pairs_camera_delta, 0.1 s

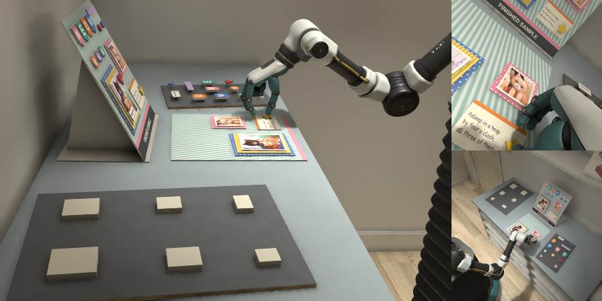R 92 -109 1485, -4 92 39, -100 -1 -8, 26, tips 15 26 125, 24 67 126, 6 67 125, -10 41 66, -21 39 58. Base. Camera 506, 4 -92 -39

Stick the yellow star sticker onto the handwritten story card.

position x=-7 y=+4 z=+2 rotation rx=+0.1 ry=+0.0 rz=+0.1 grip=+1 thumb thumb_x=+0 thumb_y=+0 thumb_z=+0 index index_x=+0 index_y=+0 index_z=+0 middle middle_x=+0 middle_y=+0 middle_z=+0 ring ring_x=+0 ring_y=+0 ring_z=+1 little little_x=+0 little_y=+0 little_z=+0 | base forward=+0 left=+0 turn_left=+0.0
